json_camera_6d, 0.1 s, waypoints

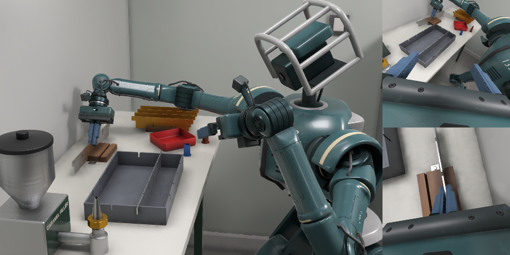R -331 49 1815, -10 96 -26, -99 -6 15, 2. L 78 9 1204, -36 14 92, 92 -8 37, 110. Base. Camera 713, 1 -94 -34
{"right": {"position": [-0.331, 0.049, 1.815], "rotation": [-0.124, -0.275, -0.953, -0.987, -0.062, 0.146], "gripper": 0.002}, "left": {"position": [0.078, 0.009, 1.204], "rotation": [-0.125, -0.987, 0.096, 0.924, -0.081, 0.375], "gripper": 0.110}, "base": [0.000, 0.000, 0.000]}

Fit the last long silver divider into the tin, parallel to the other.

{"right": {"position": [-0.330, 0.018, 1.801], "rotation": [-0.124, -0.274, -0.954, -0.987, -0.062, 0.146], "gripper": 0.000}, "left": {"position": [0.078, 0.009, 1.204], "rotation": [-0.125, -0.987, 0.096, 0.924, -0.081, 0.375], "gripper": 0.110}, "base": [-0.001, 0.000, 0.000]}
